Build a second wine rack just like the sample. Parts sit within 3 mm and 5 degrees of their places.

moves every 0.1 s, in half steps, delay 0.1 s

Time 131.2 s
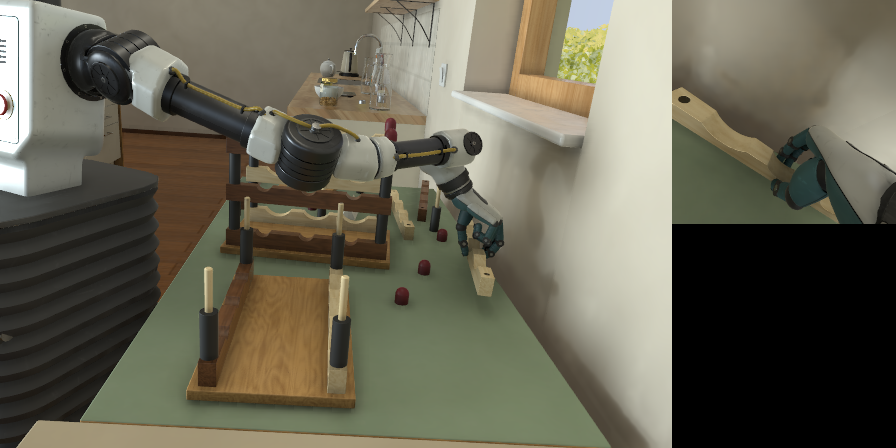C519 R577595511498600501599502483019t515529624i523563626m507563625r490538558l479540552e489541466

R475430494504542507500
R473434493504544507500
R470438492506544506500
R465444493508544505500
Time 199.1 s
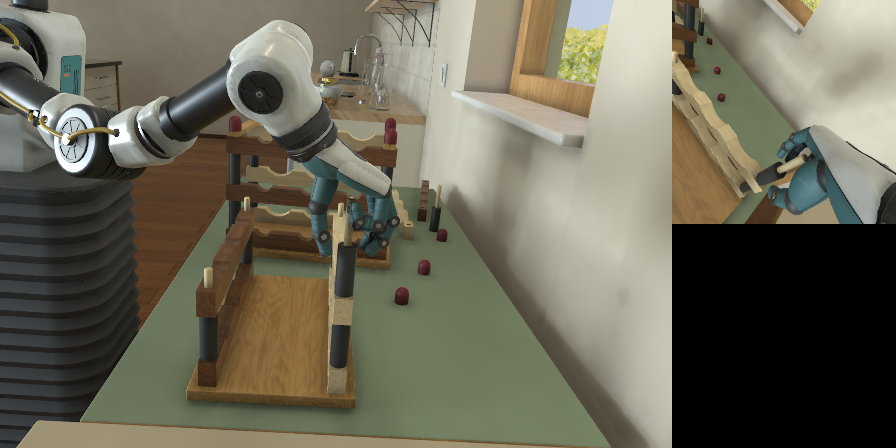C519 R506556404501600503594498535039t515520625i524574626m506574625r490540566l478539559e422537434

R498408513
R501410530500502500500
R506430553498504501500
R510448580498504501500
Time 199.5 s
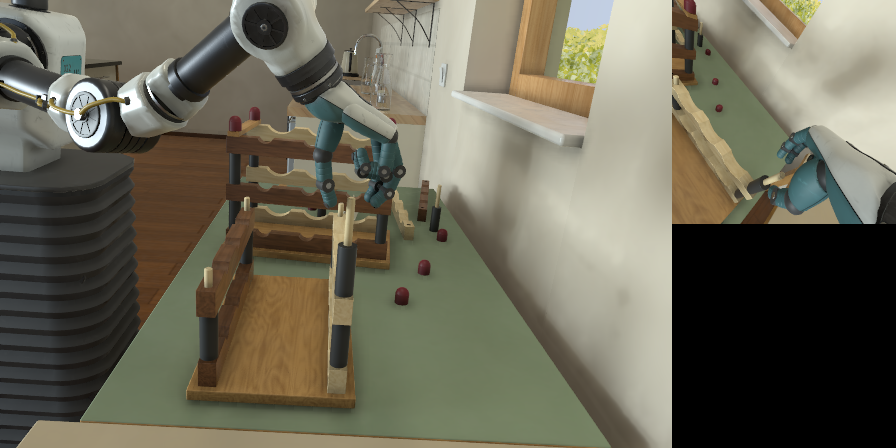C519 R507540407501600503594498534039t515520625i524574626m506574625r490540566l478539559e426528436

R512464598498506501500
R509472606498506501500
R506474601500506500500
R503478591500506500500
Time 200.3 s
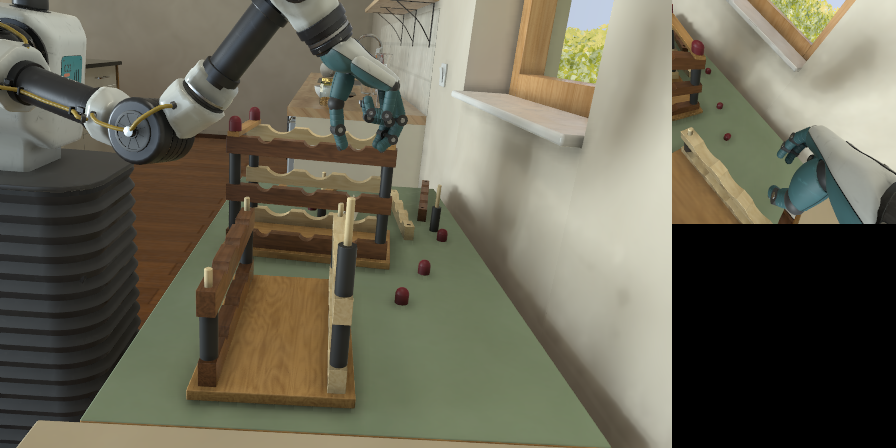C519 R510531439501600501596499527039t515520625i524574626m506574625r490540566l478539559e432534453

hold
hold
hold
B497504502
B493510505
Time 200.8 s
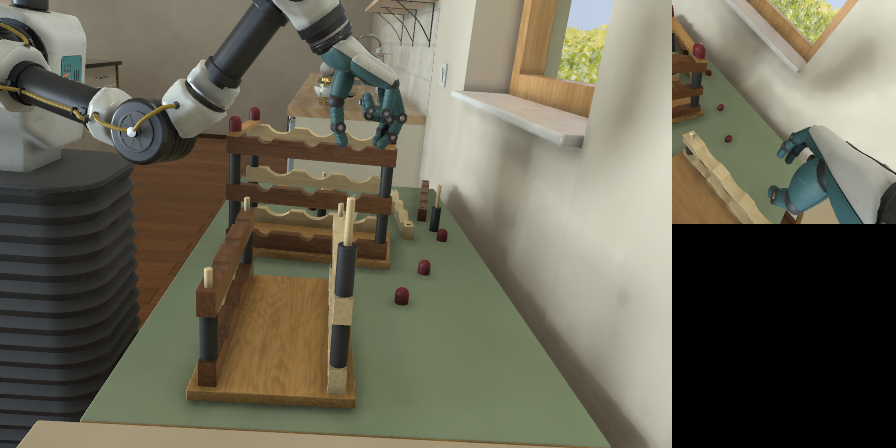C519 R510531440501600502596499527039t515520625i524574626m506574625r490540566l478539559e433535454

B488517508
B483524511
B477531514
B473537517
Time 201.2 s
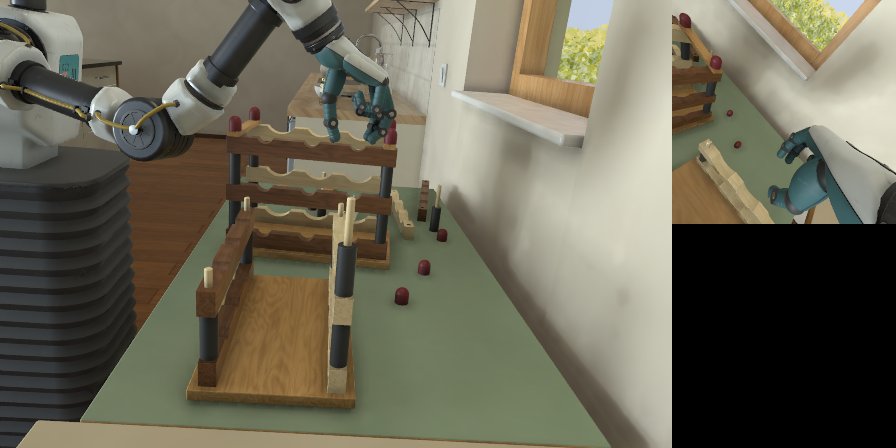C519 R506531453501600502595499530039t515520625i524574626m506574625r490540566l478539559e430535463

B470541520
B467544522
B465547523
B463550524
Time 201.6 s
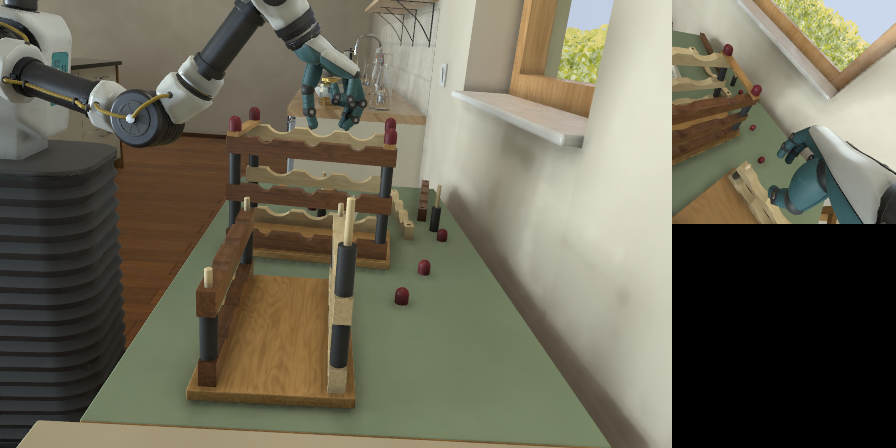C519 R497531481500600502593499536039t515520625i524574626m506574625r490540566l478539559e420535484

B462552524
B462552525
B462550524
B464548523
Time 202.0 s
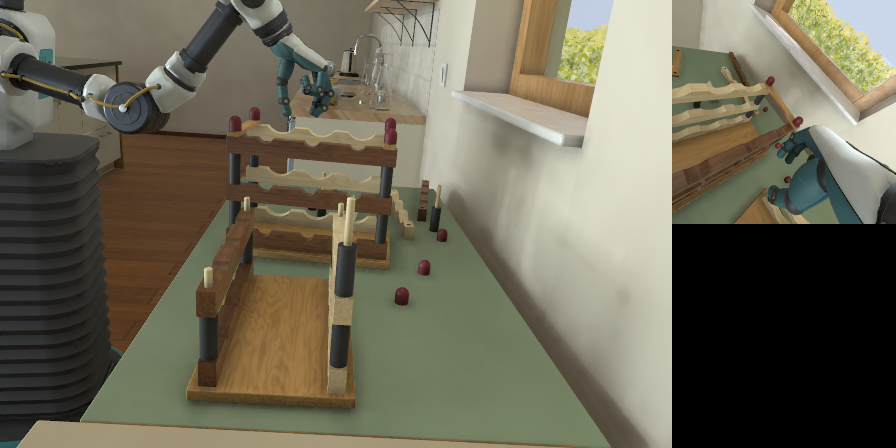C519 R483530514500600502591499542039t515520625i524574626m506574625r490540566l478539559e406535511

B466546522
B469542521
B472537518
B477532515
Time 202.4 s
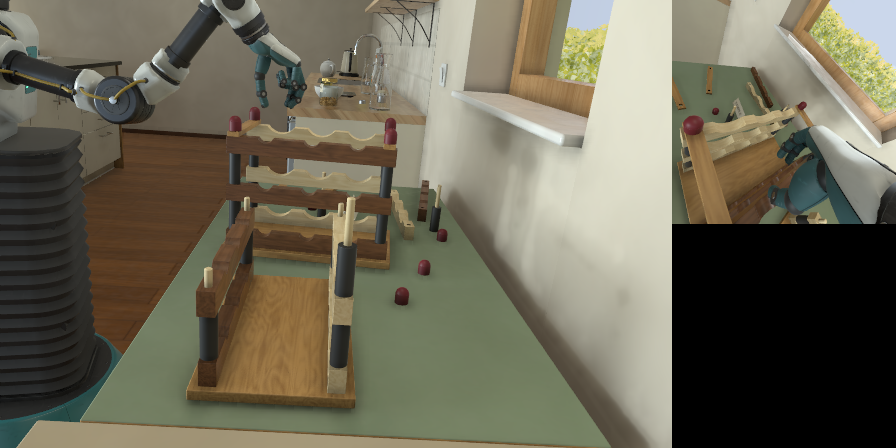C519 R469530541500600502588499548039t515520625i524574626m506574625r490540566l478539559e392535535

B482526512
B486519509
B491512506
hold
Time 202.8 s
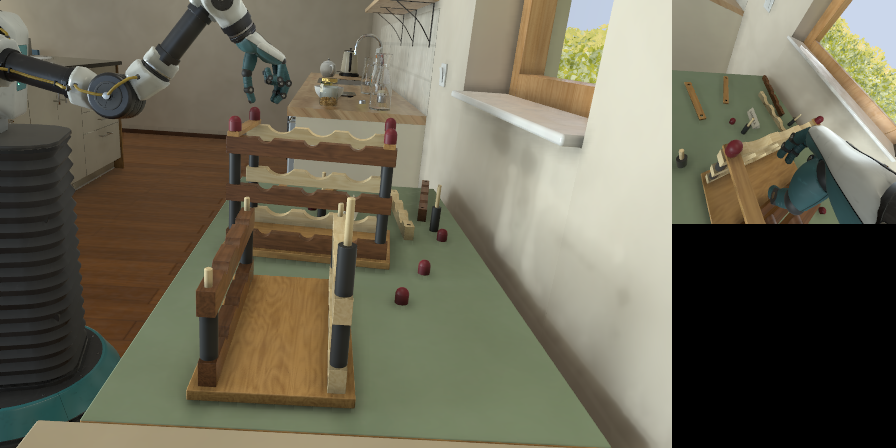C519 R461531555500600502586499551039t515520625i524574626m506574625r490540566l478539559e383535548

hold
hold
hold
hold
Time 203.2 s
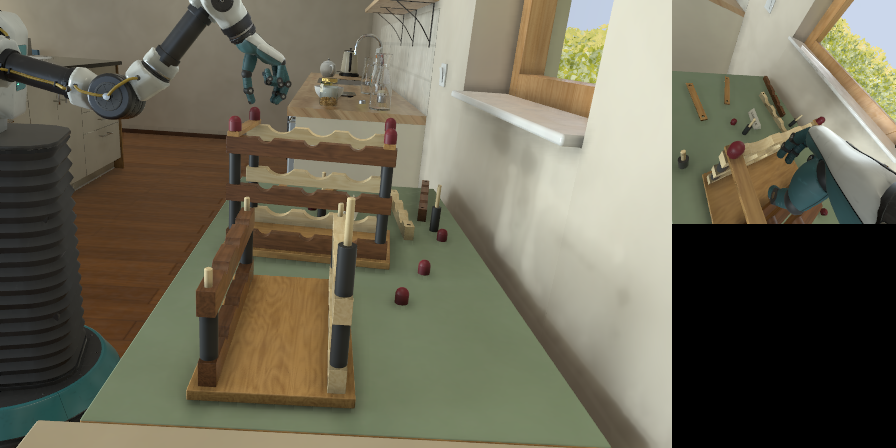C519 R461531555500600502586499551039t515520625i524574626m506574625r490540566l478539559e382535549

hold
R495496503
hold
hold
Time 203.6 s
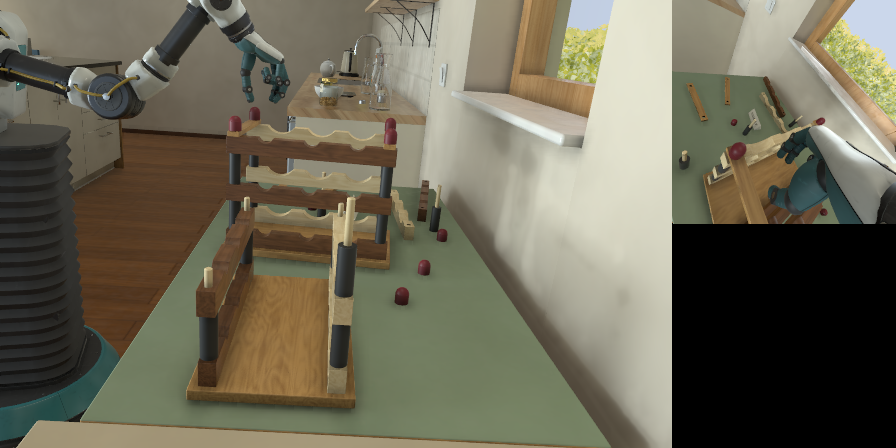C519 R460531556500600502586499551039t515520625i524574626m506574625r490540566l478539559e382535549

hold
hold
R490488522499502498500
R483480545501504497500
R473474576500506496500
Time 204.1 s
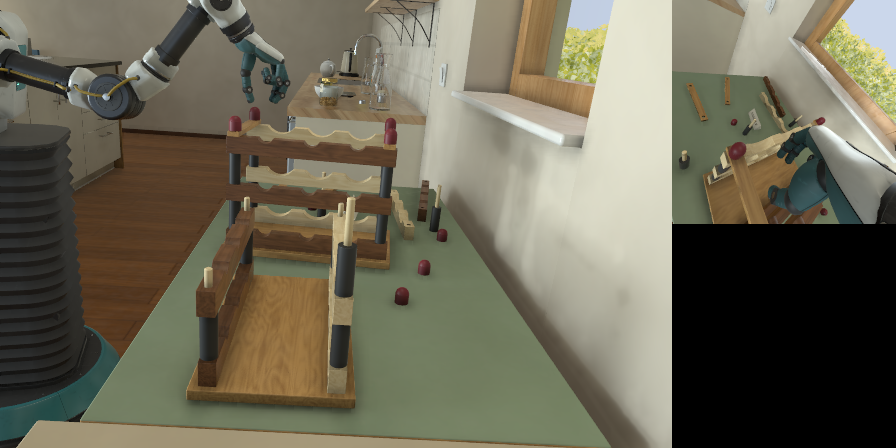C519 R460530557500600502586499551039t515520625i524574626m506574625r490540566l478539559e382535550

R466476595501508495500
R459492608501508495500
R458512609501508495500
R459540596499508498500
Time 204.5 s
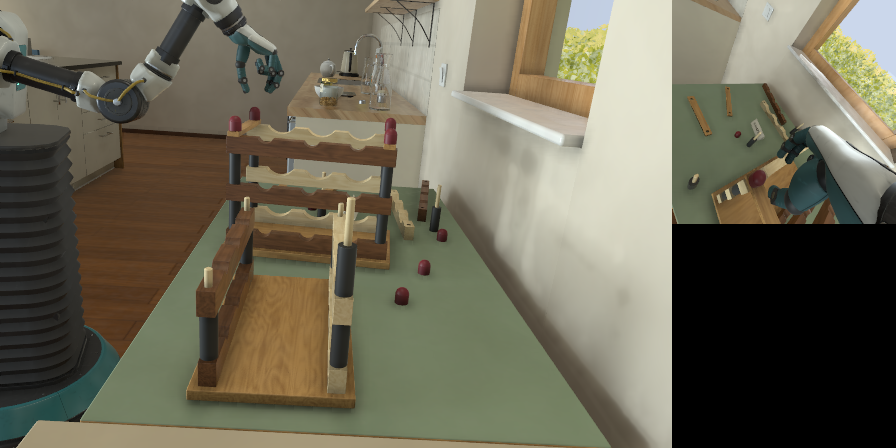C519 R454527573504600502588495547039t515520625i524574626m506574625r490540566l478539559e381539563

R459564585498508501500
R461586567499508503500
R465598551498508504500
R469608534499508505500
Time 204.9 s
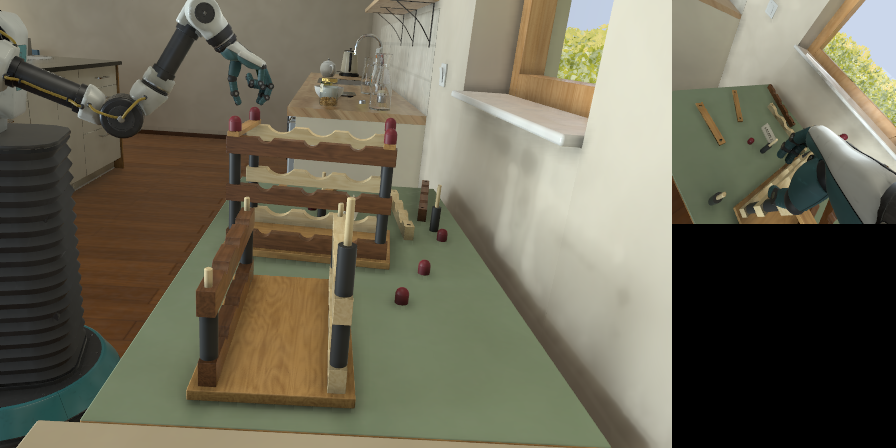C519 R447538590505600502591495542039t515520625i524574626m506574625r490540566l478539559e373551578

R471610522499508505500
R476606510499506505500
R479596501498506504500
R486578497
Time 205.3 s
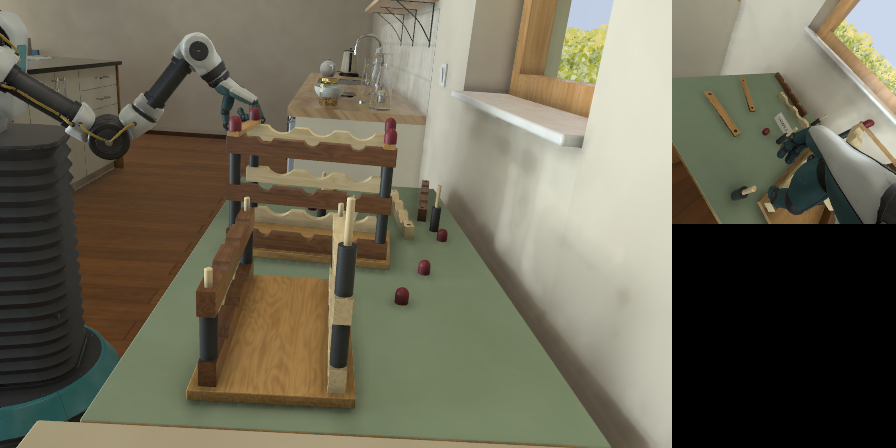C519 R442560595501600501593499537039t515520625i524574626m506574625r490540566l478539559e362565582

R490562494
R493540497500502500500
R495522499
hold
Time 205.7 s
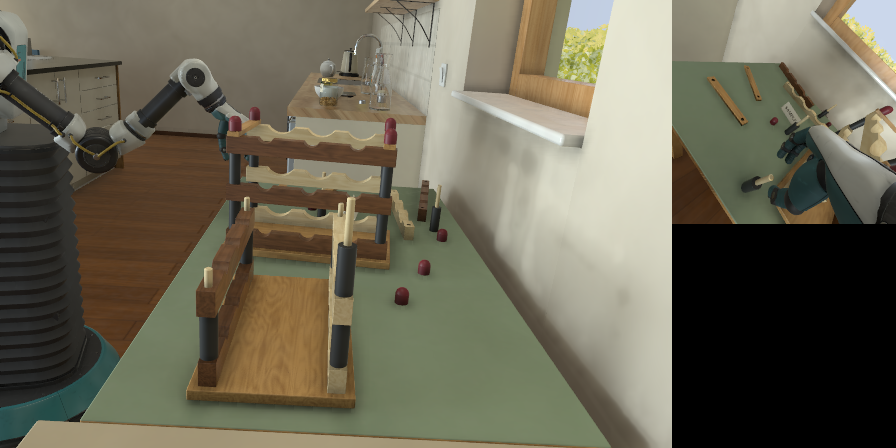C519 R440573594500600500594500535039t515520625i524574626m506574625r490540566l478539559e355572581

hold
hold
R497518499
R497542499498500501500
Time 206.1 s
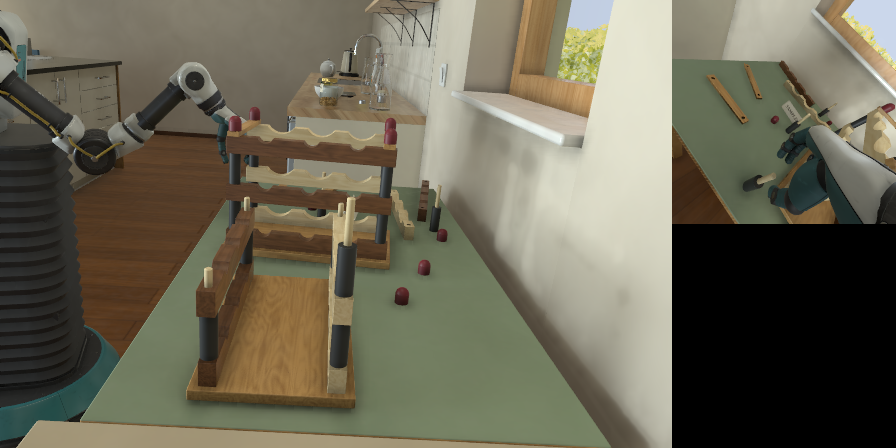C519 R440575594500600500594499534039t515520625i524574626m506574625r490540566l478539559e354573581

R496570498
R497580499
R497580499500498500500
R498566501
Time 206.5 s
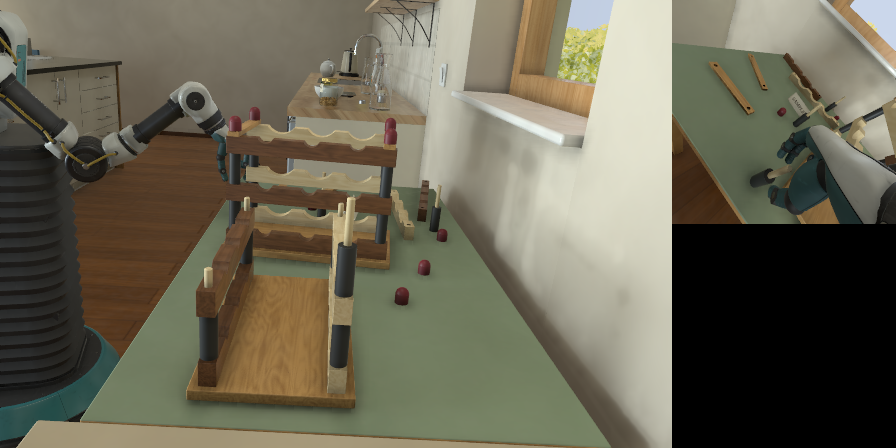C519 R440588593500600499594501534039t515520625i524574626m506574625r490540566l478539559e350578579

R498546501
R497530502
R498516501
R498508501
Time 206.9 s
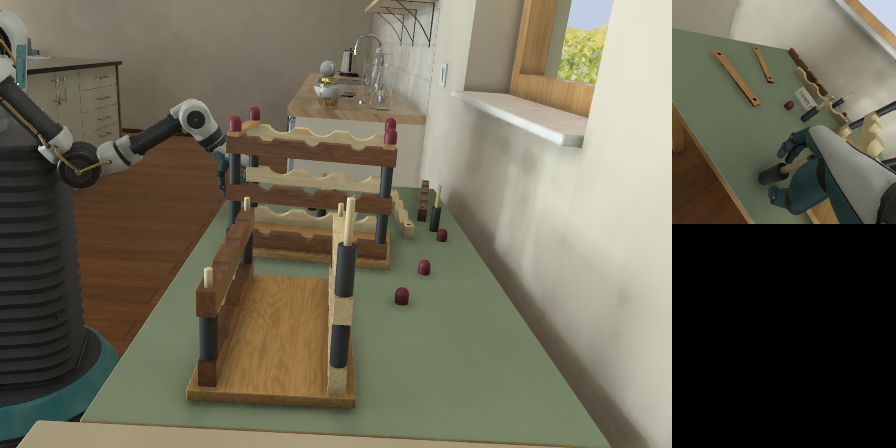C519 R440597593500600500594500535039t515520625i524574626m506574625r490540566l478539559e346581577

R498502501
hold
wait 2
Rt500506500i500494500m500495500
hold
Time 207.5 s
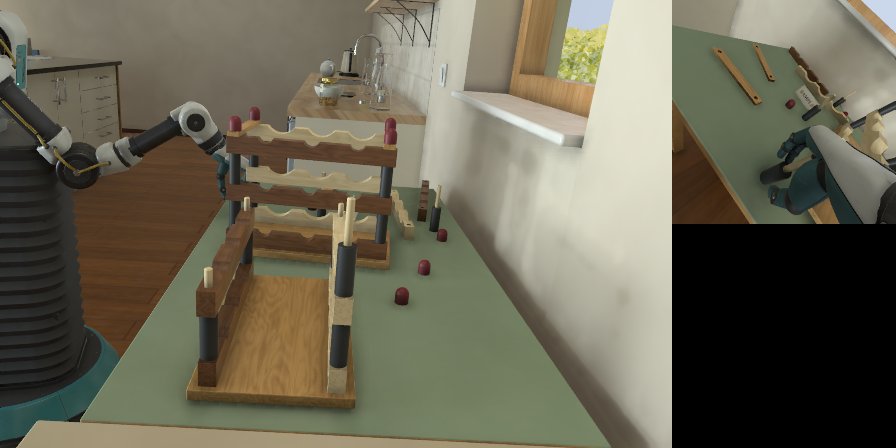C519 R440599593500600500594500535039t515520625i524574626m506574625r490540566l478539559e346581577

Rt500505500i500494500m500495500
Rt500505500i500494500m500495500
Rt500505500i500494500m500495500
Rt500505500i500494500m500495500
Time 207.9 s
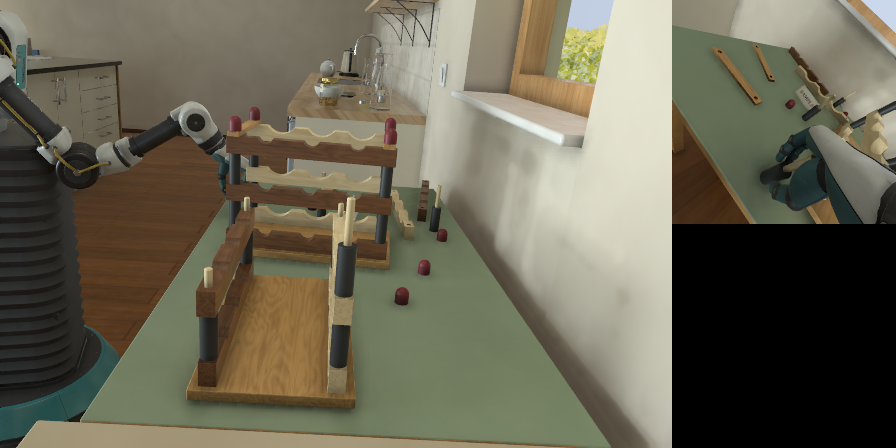C519 R440599593500600500594500535026t515526625i524566626m506568625r490540566l478539559e346581577

Rt500505500i500493500m500495500
Rt500500499i500498500m500494500
Rt500507498i499496498m500497498r500500499
Rt501515496i498494497m500496497r500500497l501501498
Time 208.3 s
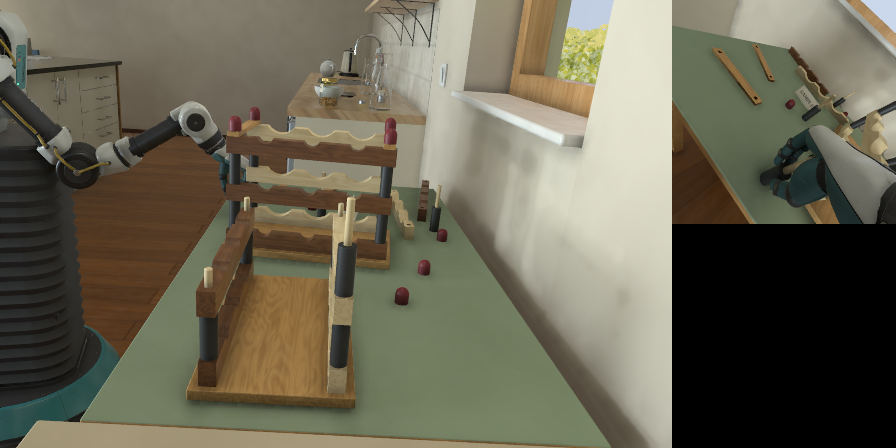C519 R440598593500600500594500535018t515528625i524561626m506563626r490540566l478539559e346581577

Rt501518495i498493498m500495497
Ri499493498r500500497l501501497
Ri499492497m500493497r500500497
Rr500500497l500500498
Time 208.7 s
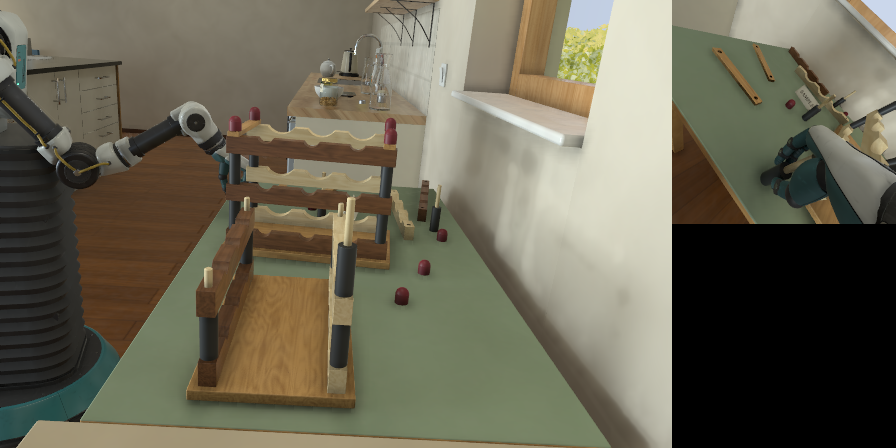C519 R440599593500600500594500535016t515531624i524561626m506563625r490540563l479540557e346581577

Rm500492497r500500497l500500498
Rt502516495r500500497l500500498
Rr500498498
hold
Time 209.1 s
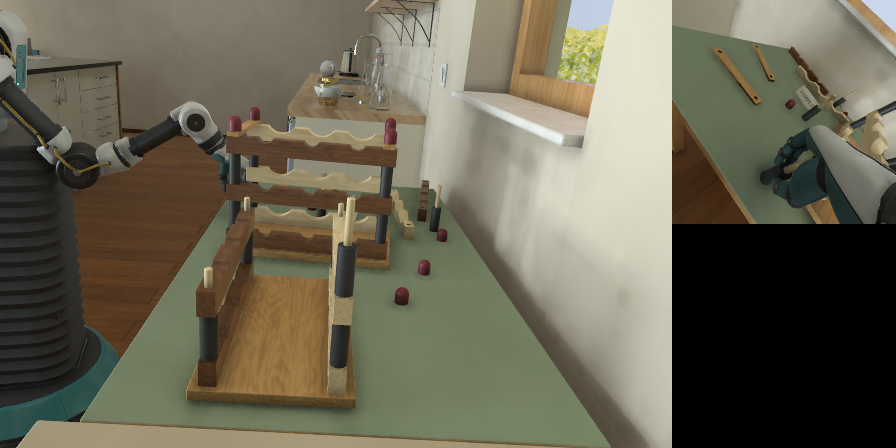C519 R440599593500600500594500535016t515531624i524561625m506563625r491540560l479540554e346581577

Ri498492498
hold
hold
Ri498491497
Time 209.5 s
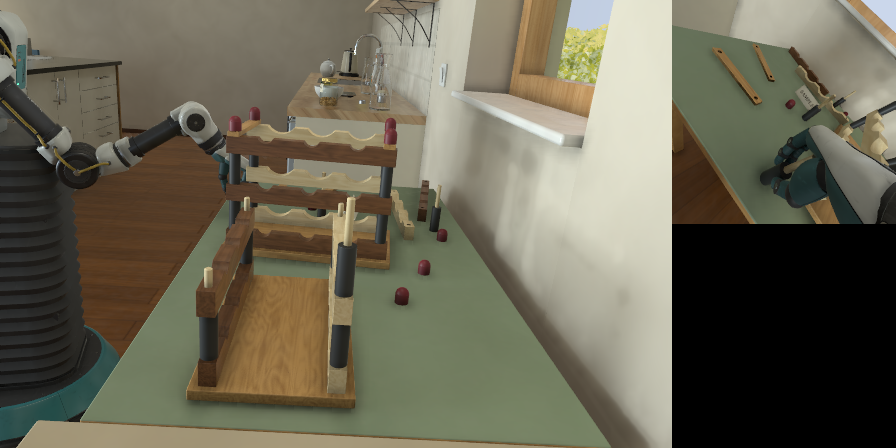C519 R440599593500600500594500535016t515531624i524561626m506563625r491538559l479540554e346581577

hold
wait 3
R496474500
R490450494500502500500
R474426476502504496500
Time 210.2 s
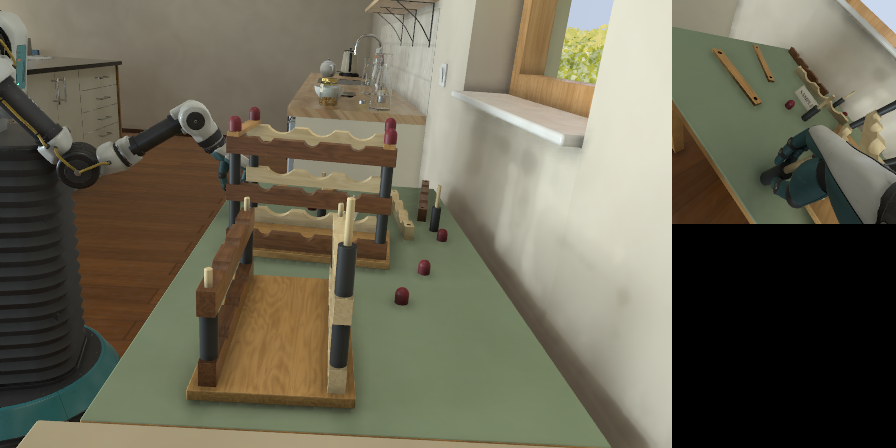C519 R439596593500600500594500535016t515531624i524561626m506563625r491538559l479540554e346581577

R456416457504504495500
R448410436503506493500
R451412425503508493500
R460412417503508493500
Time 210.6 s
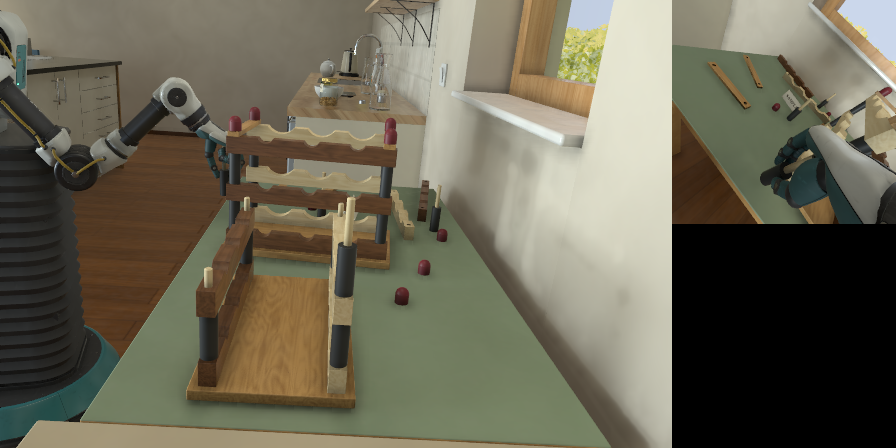C519 R432581584504600502595496532016t515531624i524561626m506563625r491538559l479540554e346582574

R468412414501508495500
R477410411500508493500
R485412411500510493500
R492410412499512494500
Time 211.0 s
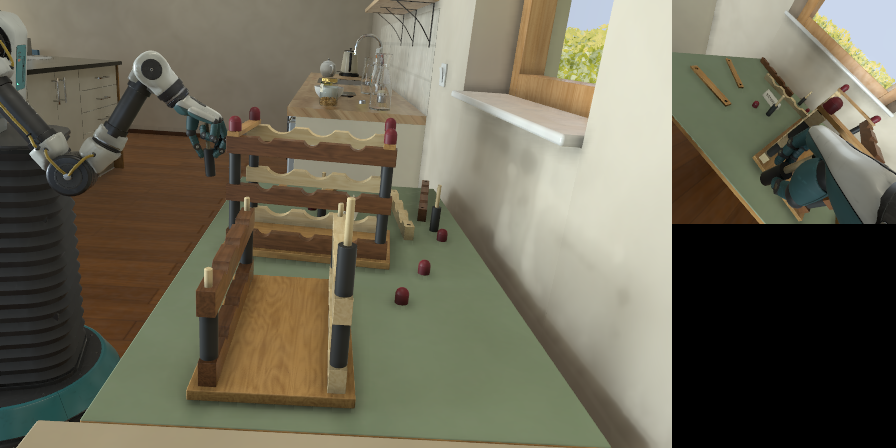C519 R427564567509600503596491526016t515531624i524561626m506563625r491538559l479540554e351581557

R496410411497512495500
R502410413497512495500
R505412411498512497500
R510414411497514499500
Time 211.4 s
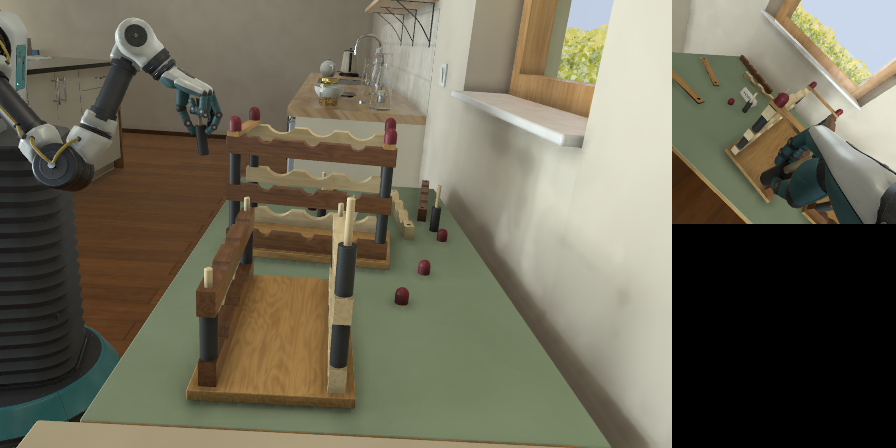C519 R427548550512599500597488519016t515531624i524561626m506563625r491538559l479540554e358572533

R515418407498516501500
R524430404497518502500
R535446398498518504500
R548466397500518507500
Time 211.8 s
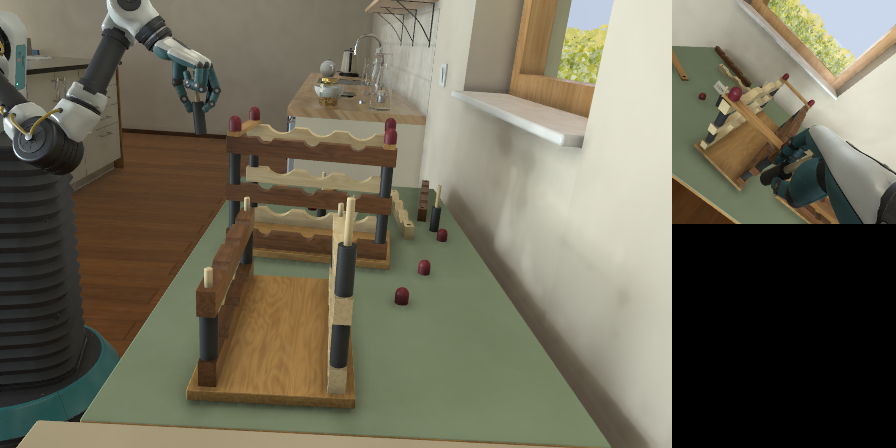C519 R431534531511599497599489508016t515531624i524561626m506563625r491538559l479540554e361557514

R559484395502518508500
R566502400501516506500
R568518404501516506500
R571530409501516506500
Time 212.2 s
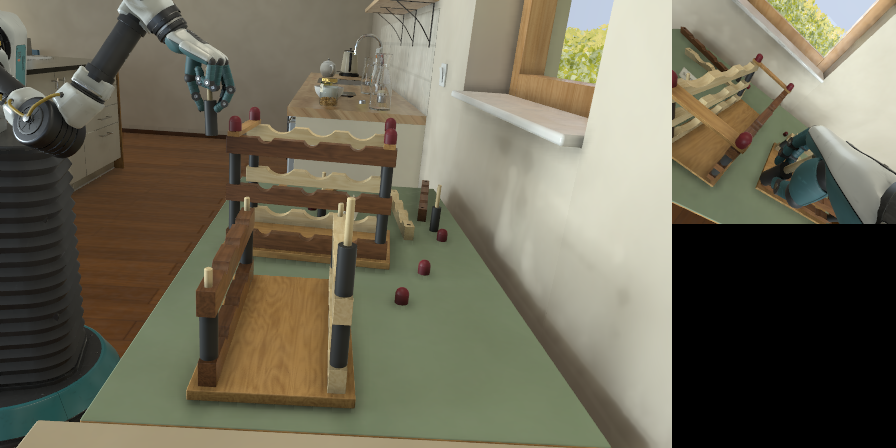C519 R442532510505600498600495497016t515531624i524561626m506563625r491538559l479540554e365547510

R572536410501516506500
R569540420500514504500
R560542432499512503500
R547538446498510501500
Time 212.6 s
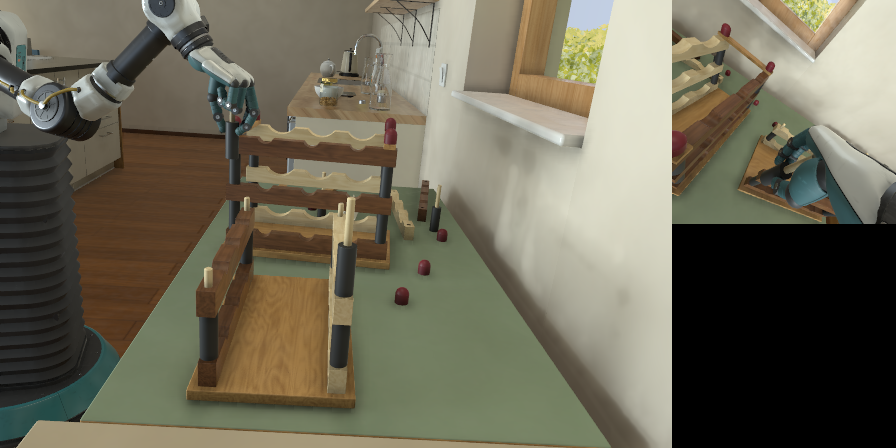C519 R456539493500600500599500487016t515531624i524561626m506563625r491538559l479540554e371540515

R535530461498508501500
R522518478
R511510491
hold
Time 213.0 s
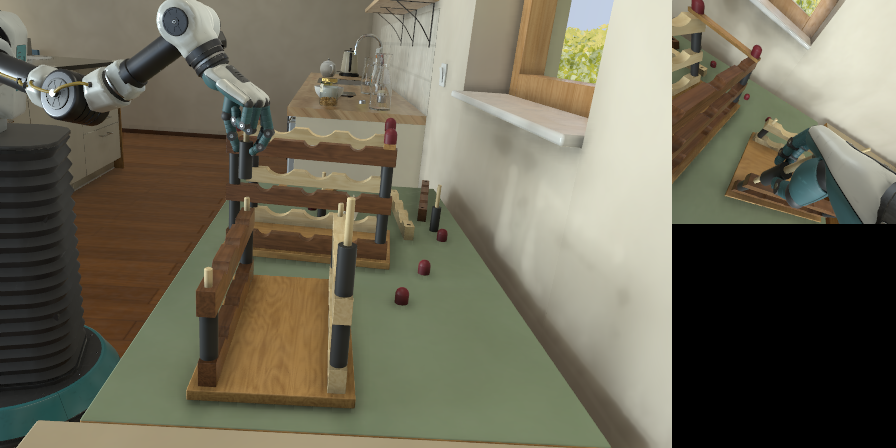C519 R463545486499600501598501482016t515531624i524561626m506563625r491538559l479540554e375533518

R499500503
hold
hold
R497496502
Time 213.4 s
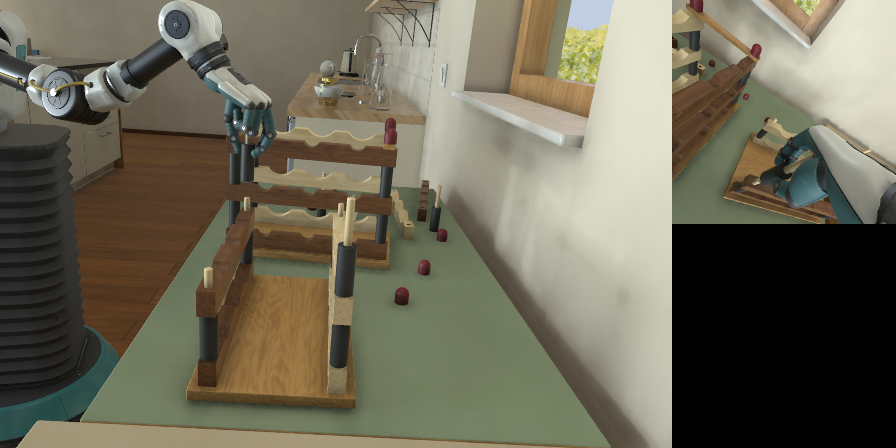C519 R463546485499600500598501482016t515531624i524561626m506563625r491538559l479540554e375533519

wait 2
R497508502
R497520502501500497500
R496528500
R496526500
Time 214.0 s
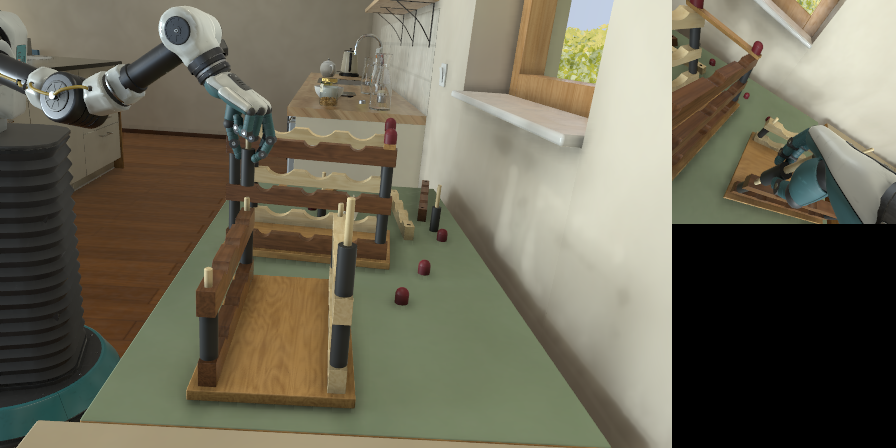C519 R463549486500600500598500482016t515531624i524561626m506563625r491538559l479540554e374534518

R496520500
R497514502
R497508502
R495510503
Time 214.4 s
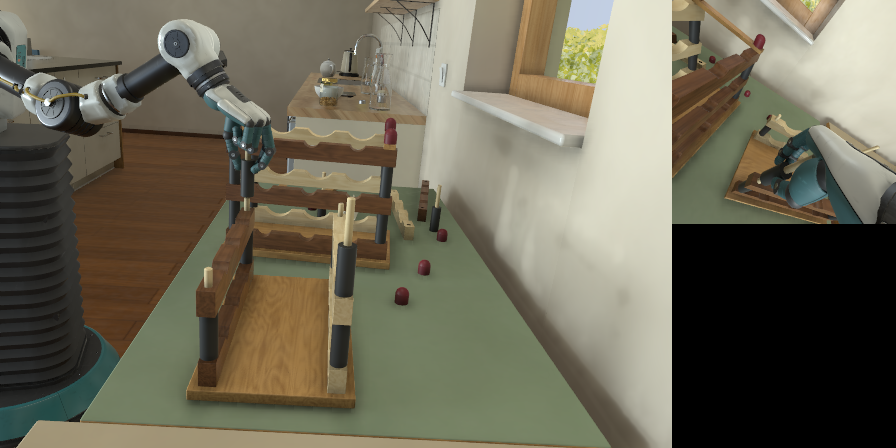C519 R463553485500600500598500482016t515531624i524561626m506563625r491538559l479540554e372538517

R497514502
R497518502
R497520502
R497516502
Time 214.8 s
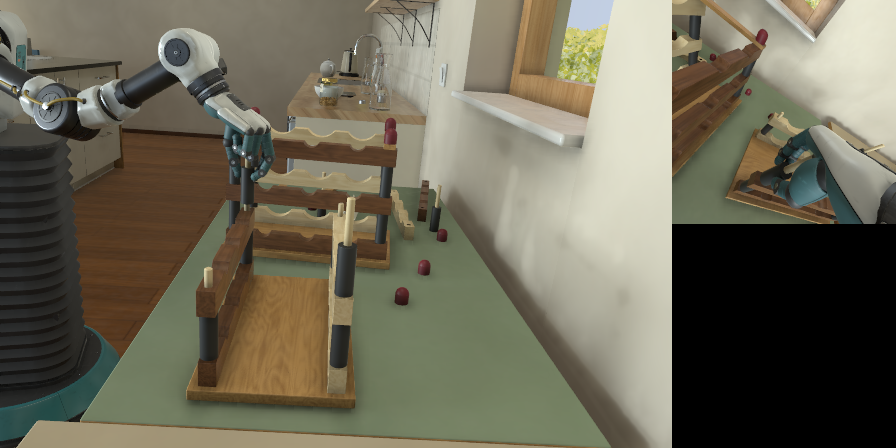C519 R463557485500600500598500482016t515531624i524561626m506563625r491538559l479540554e371540517

R497510502
R497506502
hold
hold
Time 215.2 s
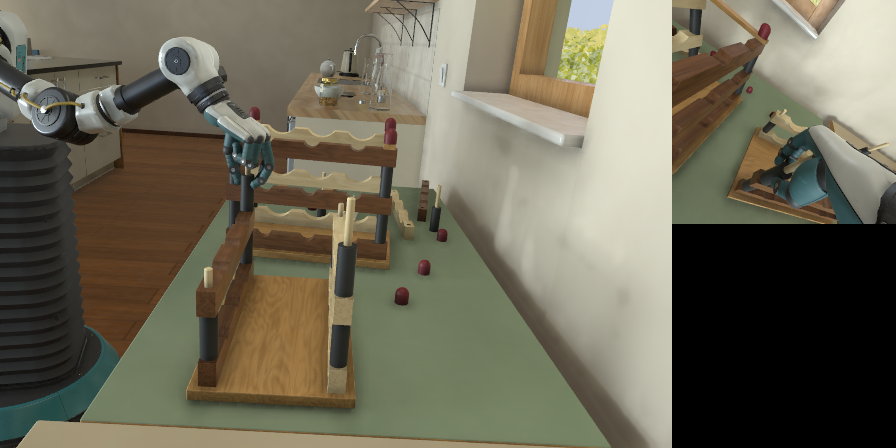C519 R463560485501600500598500482016t515531624i524561626m506563625r491538559l479540554e370542516

Rt501512497i499493498m500494498
Rt500504499i500498499m500498499
Rt500499500i500501500m500501500
Rt500497500i500503500m500503500
Rt500495500i499505500m500505500
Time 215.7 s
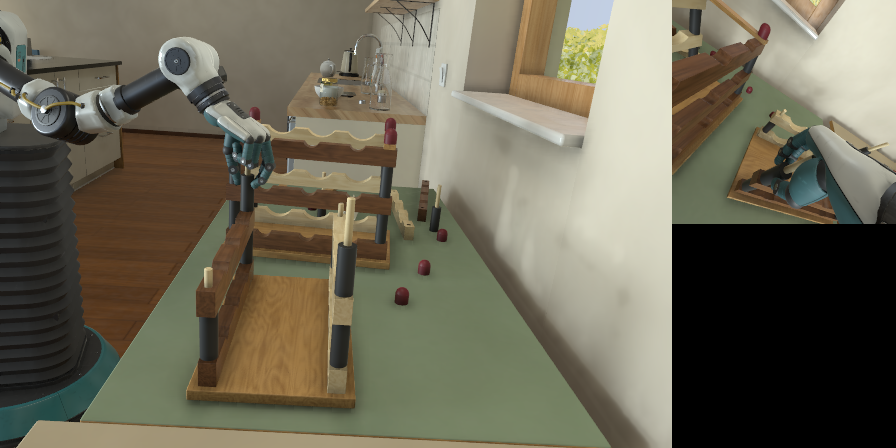C519 R463560485500600500598500482018t515530624i524562626m506564625r491538559l479540554e370542516

Rt500489500i499513500m500511500r500500502l500500502
Rt500492500i500510500m500508500r500501505l500499503
Rt500496500m500504500
Rr500500503l501499502
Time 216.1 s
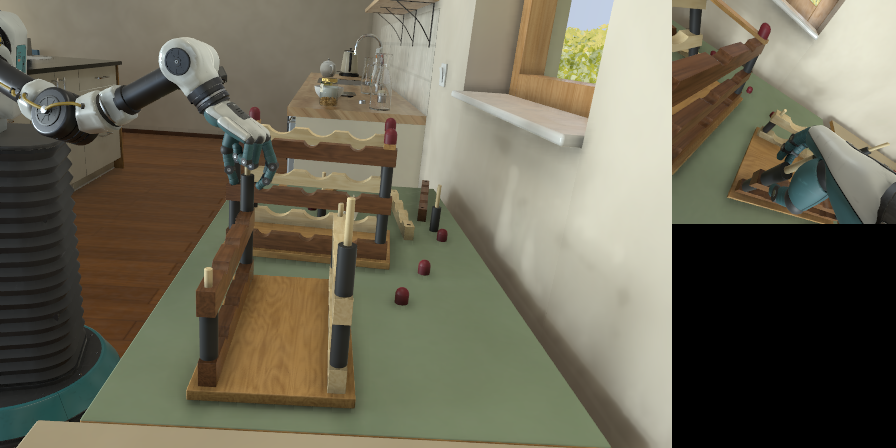C519 R463560485500600500598500482038t515520624i523573626m506573625r491538561l479539555e370542516

Rr500500502l500500502
Rl500500502
Rr499501501
Rl500500501
R497490502r500501501
R497484502r500501501
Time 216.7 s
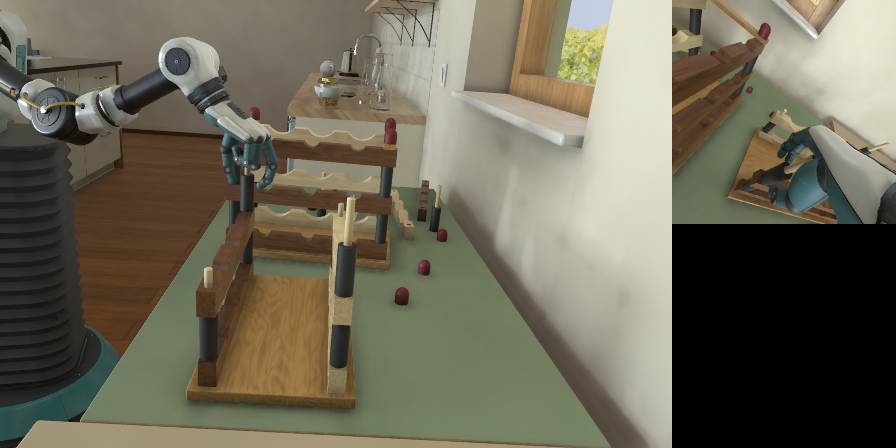C519 R463560485500600500598500482039t515520624i524574626m506574625r490539565l478539559e370542516

R497472502
R497460502
R497434502499500498500
R496412505
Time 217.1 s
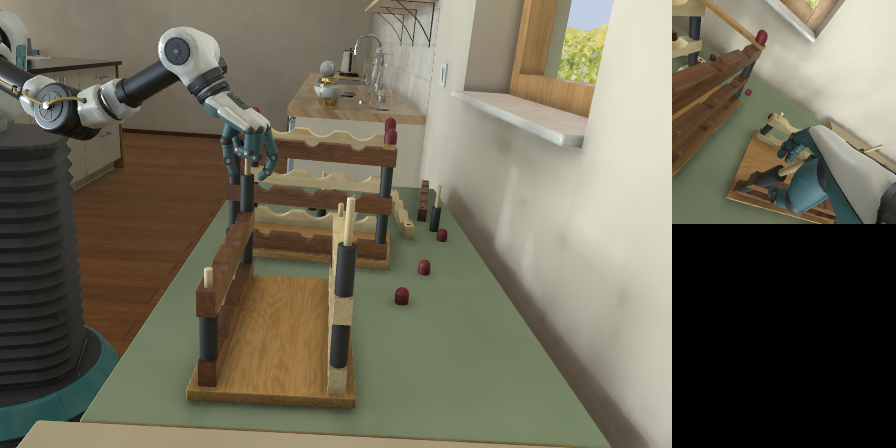C519 R463554485501600500598499482039t515520624i524574626m506574625r490540566l478539559e372540517

R500408519
R506422538500502500500
R515450568
R522472592499502503500
